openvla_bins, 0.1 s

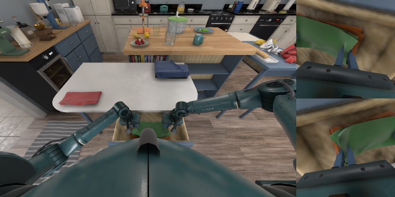R 114 180 635, -24 61 75, -97 -16 -18, 11. L -79 179 636, 25 61 75, -97 16 19, 13. Base. Head 0 49. Camera 1340, 0 -66 -75

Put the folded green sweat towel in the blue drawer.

128 131 130 128 128 128 13 128 132 130 128 128 128 19 128 128 128 128 128
